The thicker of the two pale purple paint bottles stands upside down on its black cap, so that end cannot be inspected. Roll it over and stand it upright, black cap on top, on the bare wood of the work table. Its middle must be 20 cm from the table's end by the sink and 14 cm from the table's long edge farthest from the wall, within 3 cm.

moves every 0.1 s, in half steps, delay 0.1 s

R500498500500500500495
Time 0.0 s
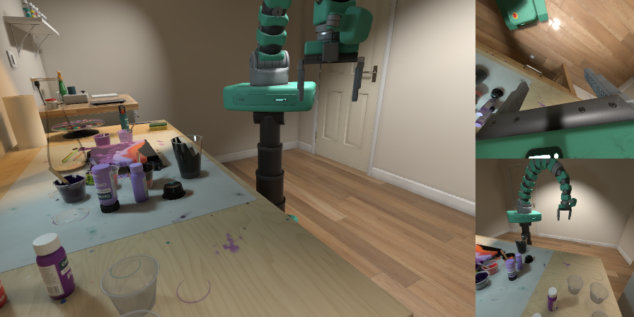C519 R554519407500600500595500468110e548410449

R477500499496502502500
R440502496490506505490
R410504494485508508500
R397506491482510511494
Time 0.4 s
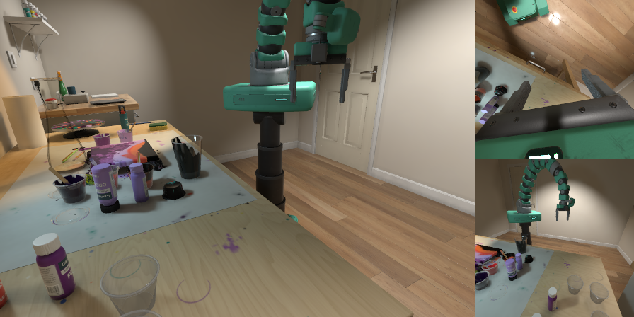C519 R545520406497600495594501465100e545409450

R390506487480512511500
R386508489481512513494
R387508490480510514500
R387508487478510513494
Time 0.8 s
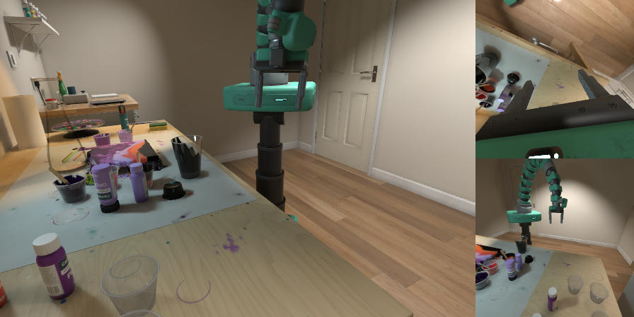C519 R521522404488598482590503457088e535410452

R387508490480512511500
R386510492481512513494
R387510490480510514500
R386510489480510514496
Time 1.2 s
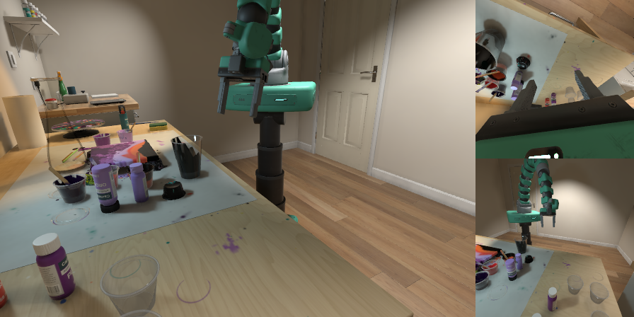C519 R496525402478593470586504449076e525413453

R387512490480512514500
R387512490478512513500
R387512490478510513500
R389514491480510514500
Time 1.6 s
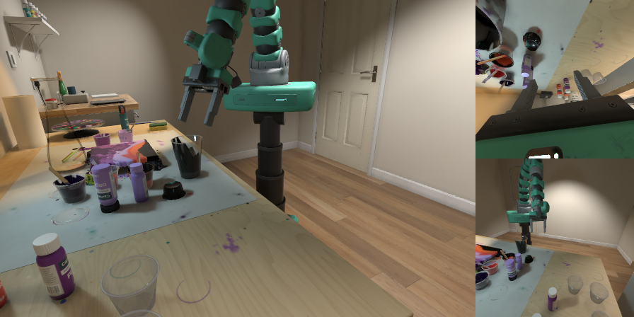C519 R471528400467585459581503442072e514420452

R390516493481512513500
R387514493480512511500
R386514492478510513500
R392516491481510513500
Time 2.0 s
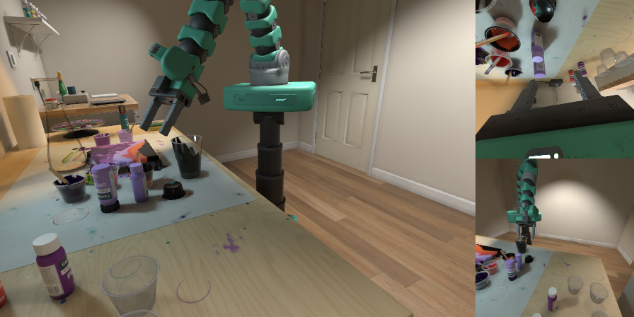C519 R446532398457576451576501435072e501429450

R402516492487508510500
R415514495
R445508500
R477502499
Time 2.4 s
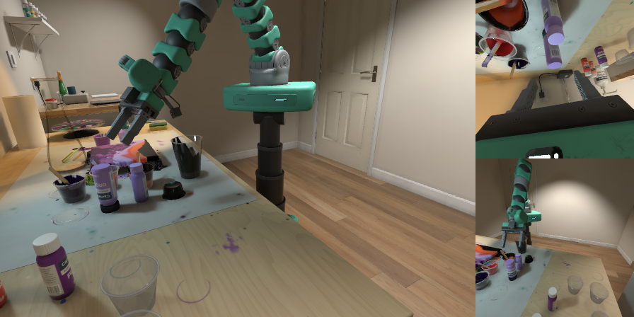C519 R426537397451570448573500432072e487439450

hold
R499496502
hold
hold
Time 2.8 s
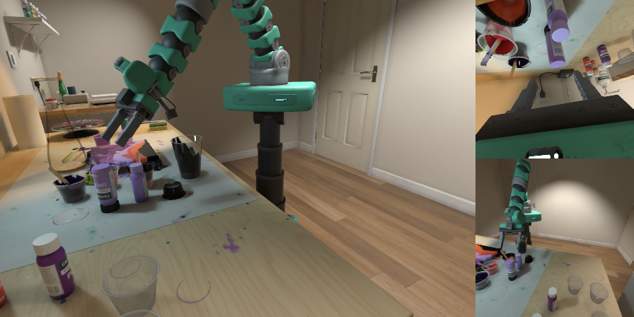C519 R425537397451570448573500432072e484440450

hold
R502494501
hold
hold
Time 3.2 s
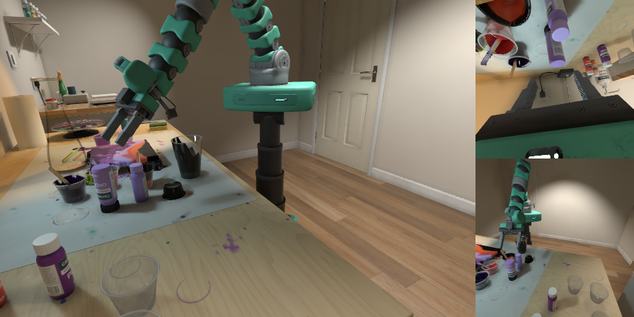C519 R425536397451569448573500432072e484440450

hold
R495530488501500498500
R491560477
R488570474501500498500
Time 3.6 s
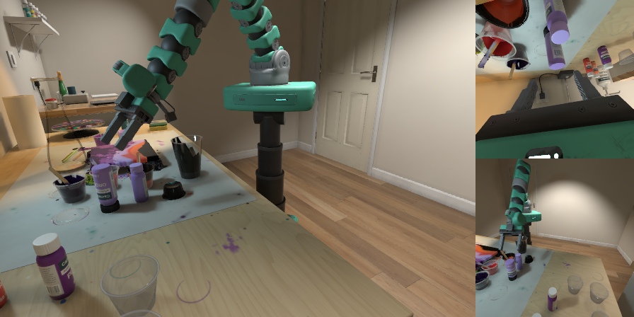C519 R424541395451570448573500432072e484442449

R488560477501500498500
R486546480
R487534481
R489526488
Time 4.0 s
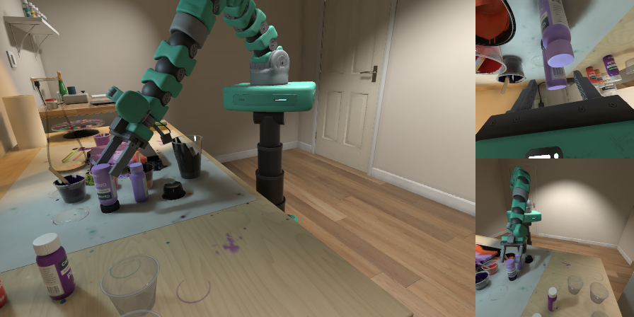C519 R421553390452571449573500431072e480456446

R491518489
R495508493
hold
hold
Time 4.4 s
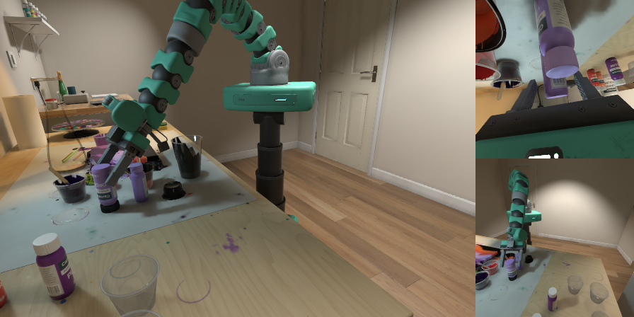C519 R419557388452571449573500432072e477461446

R502498501501500498465
hold
hold
hold
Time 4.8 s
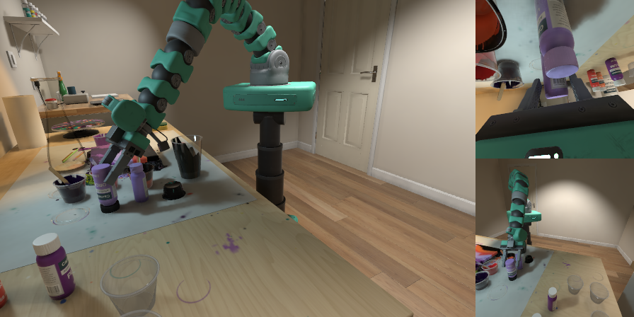C519 R420557388452572449573500432040e477461446

R499498502500500500497
hold
hold
R500476500500500497505
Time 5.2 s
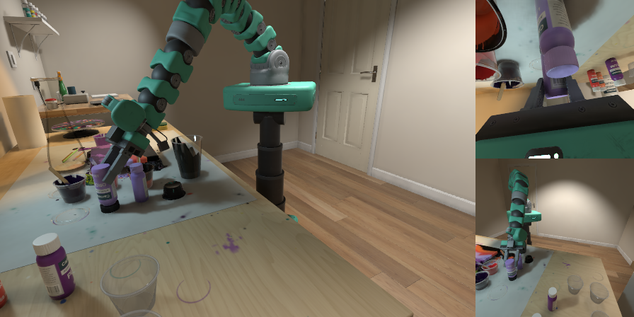C519 R419557388452572449573500432039e477461446

R499456502501502496500
R500446503502504491500
R503448503505508488500
R504444501506508487500
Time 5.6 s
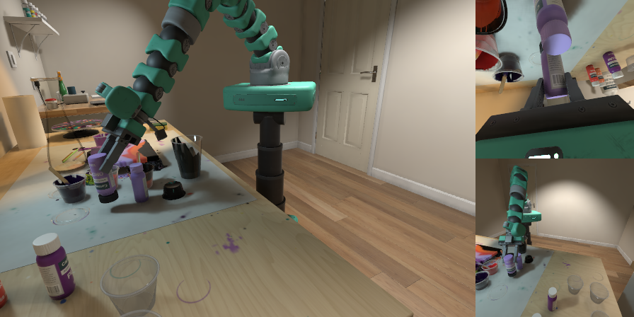C519 R419549388455575451572497430039e476454446

R503440503506508484500
R503444503507510482500
R510432501508512478500
R520424499509514471500e499440507
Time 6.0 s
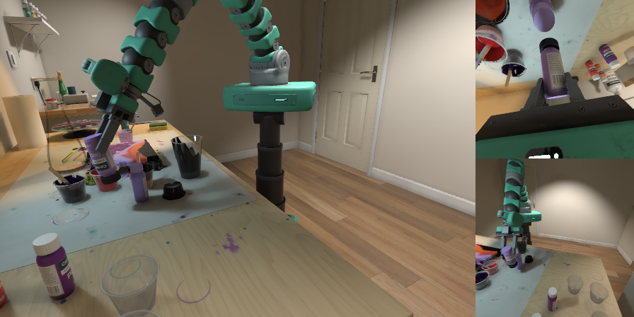C519 R420537389462582458566492425039e471440448

R541436493510516469500
R560458486512518468500
R574482479512516468500
R578506480512516468500
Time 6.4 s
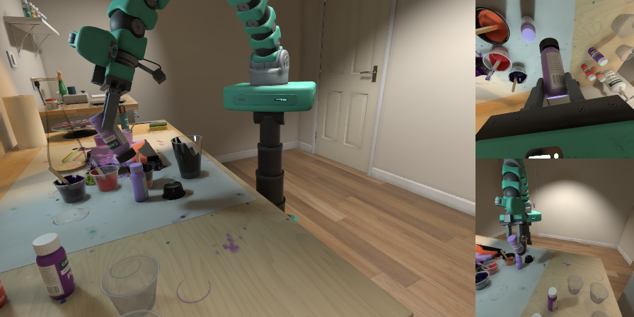C519 R431527387478592468553484417039e471430449

R581518480510516467500
R581524480509516468500
R576524479509516468500
R581528480510516467500
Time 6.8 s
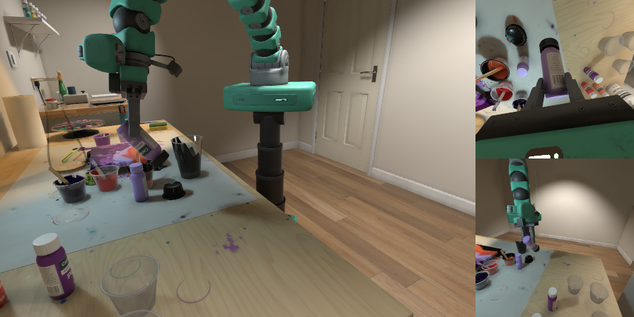C519 R447531382497597476538479410039e474433442

R578524480510516469500e500534466
R576522479510516469500
R591534483513518461500
R588532478510516464500
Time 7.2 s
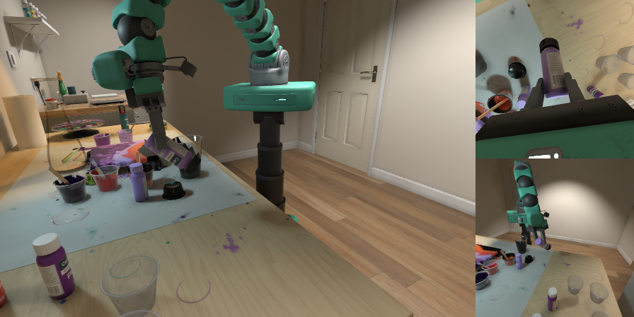C519 R464538377517597484521480404039e476440435

R575520480507516467500
R574528485509516468500
R568536479509516468500
R561544484509516468500
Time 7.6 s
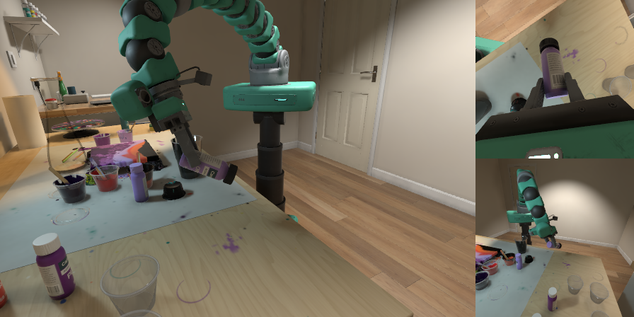C519 R481544372539591487505484401039e475451429

R552556489510518469500
R542558488510518469500
R532564493509516468500
R520564496508516470500
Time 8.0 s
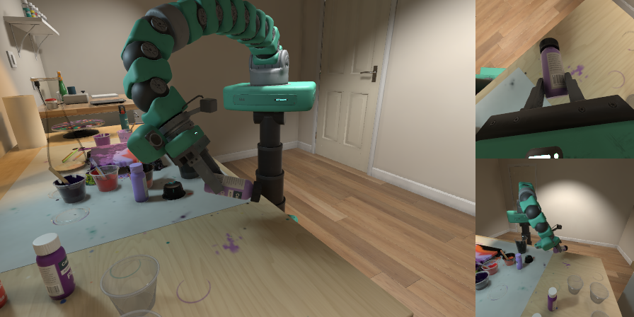C519 R491557369558581488490493401039e474469425

R514554499507514474500
R507542501506510481500
R502518501
R502502501500502497500
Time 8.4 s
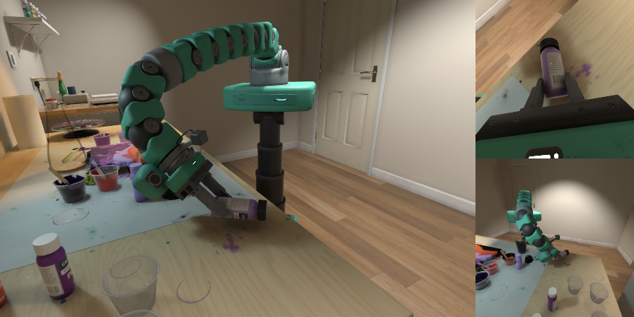C519 R494568369570570486481500402039e469491426

R500494500
hold
R502500501
R500510503
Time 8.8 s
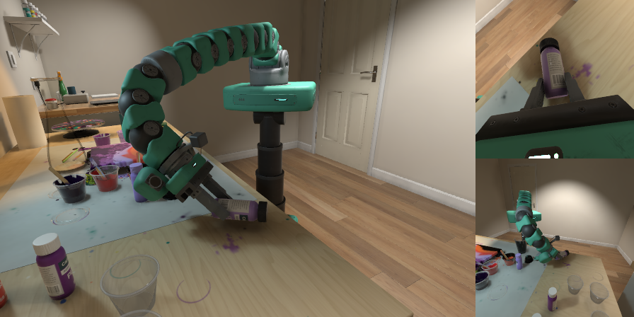C519 R494568368570570486480500402039e469492426

R499520502
R500520500
R502516501
R502508504
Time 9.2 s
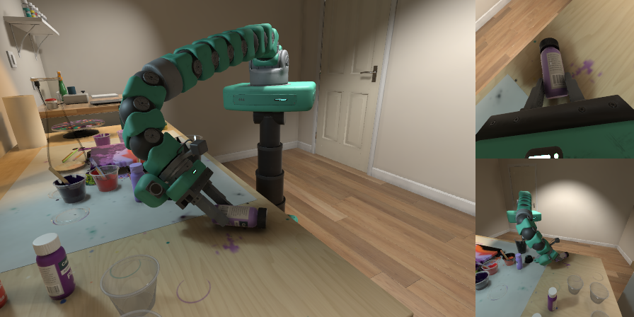C519 R494572368570570486480500402039e469497426

R500502503
hold
hold
R500502503500500500519
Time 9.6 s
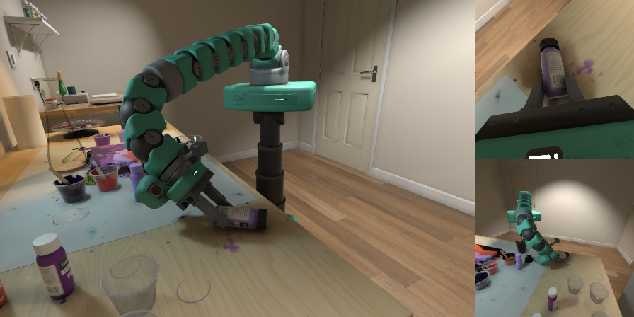C519 R494573368570570486480500402039e469497426

hold
hold
hold
R502496501502500504500
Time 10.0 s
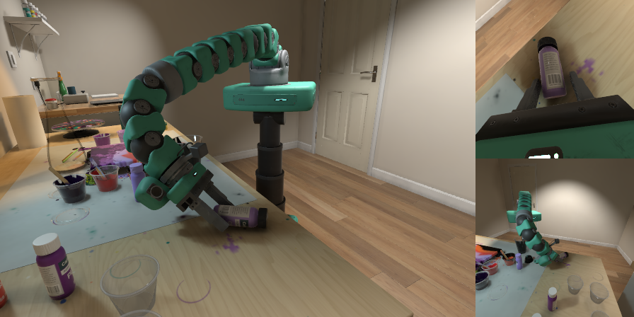C519 R494573368570570486480500402058e469498426

R503496500504500517500
R507496501506500529500
R507496501507500535500
R506496502506500536500
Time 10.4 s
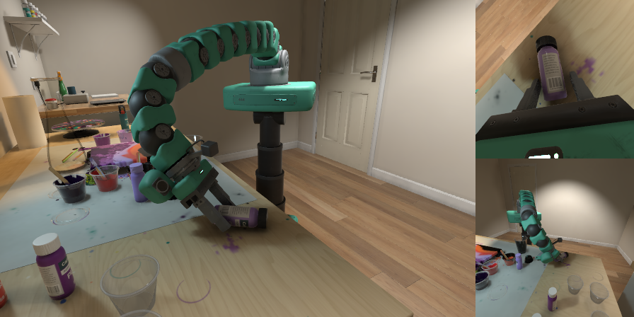C519 R495573368559580488480501402058e473490424

R503498500506500536500
R503498500507498538500
R504500501508498536500
R504498501507500535500
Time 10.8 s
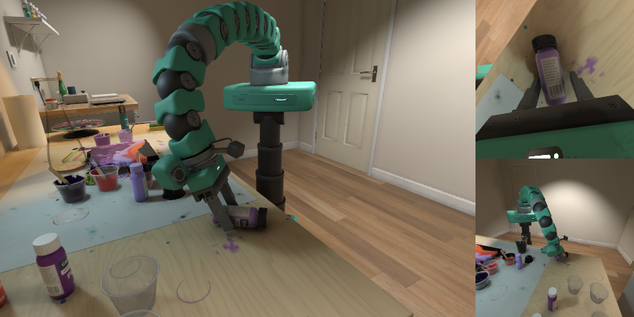C519 R495574368536593493480500402058e486477419

R504498501506500536500
R506498500507500538500
R504498501508500536500
R503498500507500535500
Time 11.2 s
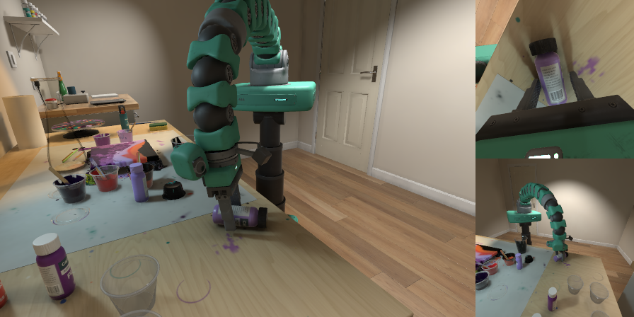C519 R496574368510599498480500402058e499471416

R504498501507498535500
R504496501506500536500
R506496500506500536500
R506496500507500535500
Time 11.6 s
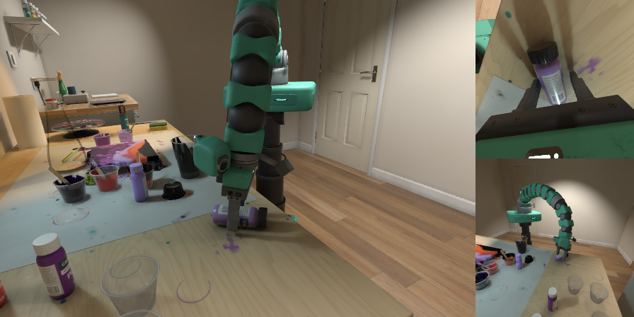C519 R497574368483599503480500402058e514471413

R502496501507500535500
R503498503508500536500
R504496501508500536500
R506496500507500535500
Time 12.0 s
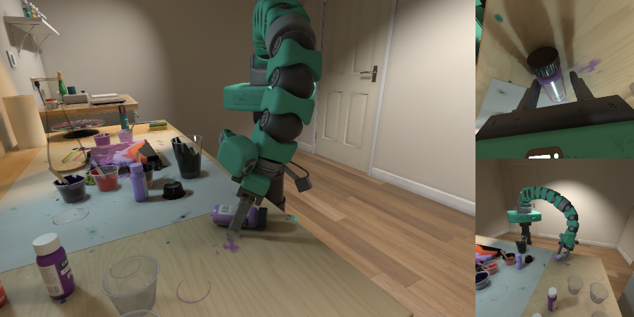C519 R498574368458590509480500402058e527477410

R506494500506498536500
R504496501507500532500
R504496501504500520500
hold
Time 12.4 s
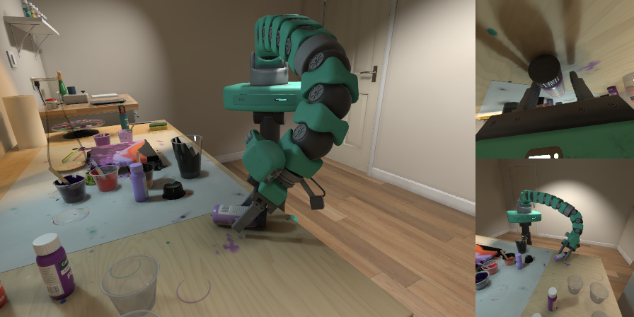C519 R499573367438578513480500402058e539488409

hold
R500498500
R500498500500500500479
hold
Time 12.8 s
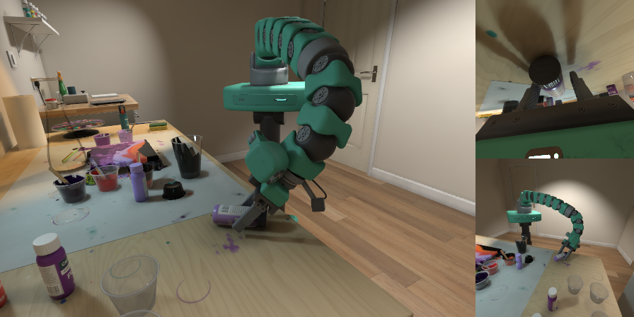C519 R499573367437577513480500402058e541489409

hold
hold
hold
hold
R502470501500500500495
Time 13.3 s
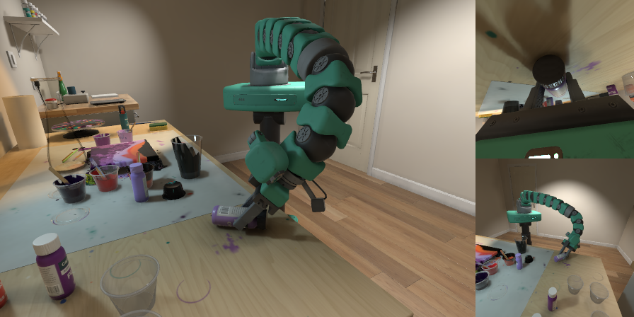C519 R499573367437577513480500402040e541490409

R500440500498500499500
R502418489494506489500
R501416477489510480500
R502446473484512473500
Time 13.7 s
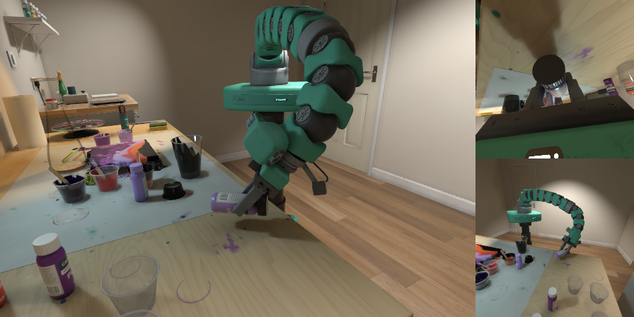C519 R499563366440579512479498402040e540479410

R502478473481514470500
R504498477479514469500
R504500483479512469500
R506498484479512469500
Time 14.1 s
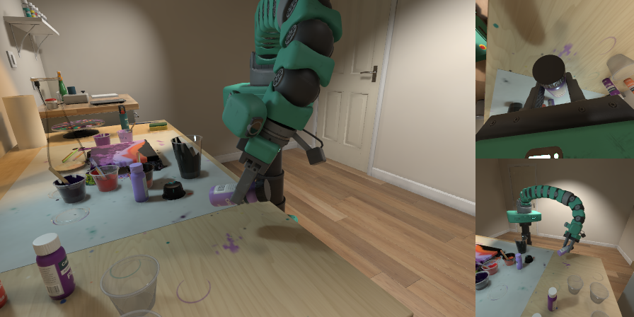C519 R499556360459591505468491406040e531468410

R506496481479514469500
R506496481479514469500
R505498485482512469500
R506496484482512469500
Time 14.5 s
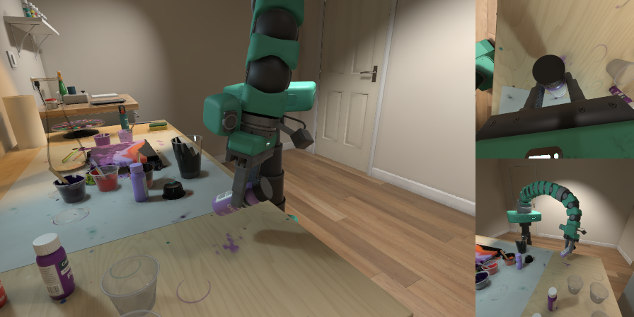C519 R501556356481598494456486411040e521462412

R506494481479514469500
R504494483479514469500
R505496485481512470500
R504494483481512470500
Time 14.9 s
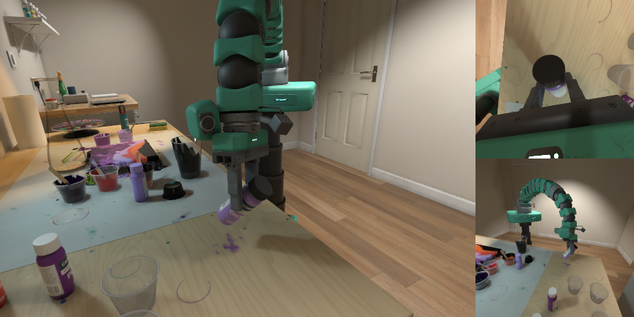C519 R502556352503598480444485419040e510459415

R506494481481514470500
R504496480479514469500
R504498483479512469500
R505502488481512470500
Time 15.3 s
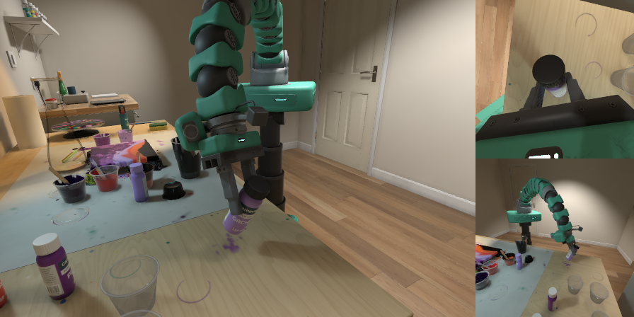C519 R503556347522591464433487427040e501461419

R506504490481514470500
R503504490481514470500
R502504491481514470500
R502504494482512472500
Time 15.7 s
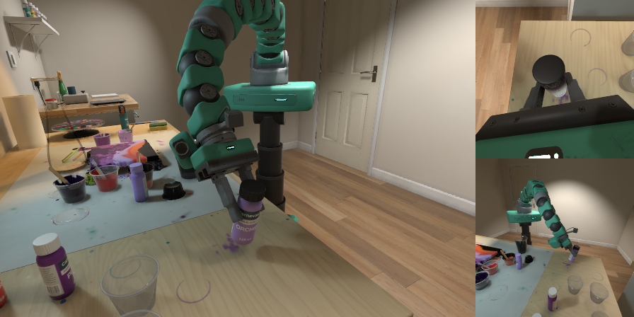C519 R504557344537578449424494435040e494468423

R503504497484510476500
R501502498490506487500
hold
hold
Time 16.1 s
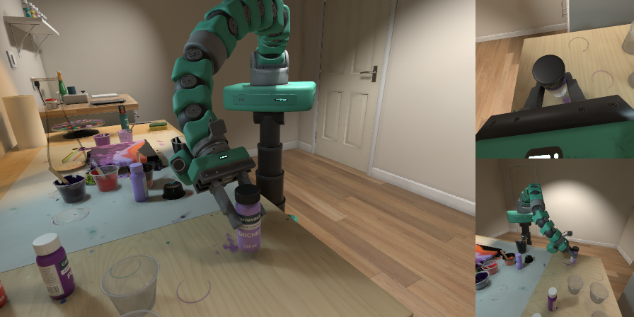C519 R504559343545565438419500442040e492476426

R502508501
R502522501
R502524501
R500516503
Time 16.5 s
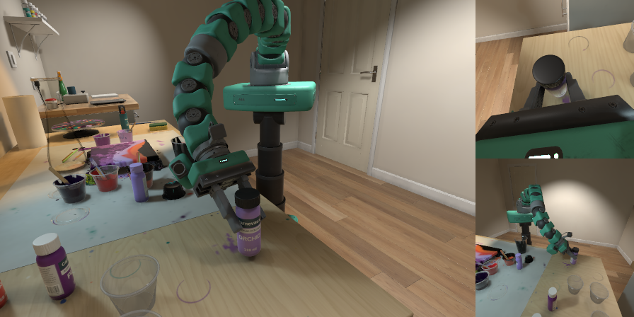C519 R504561343545565438419500442040e492478425

R499508504
hold
hold
R500504503500500500530
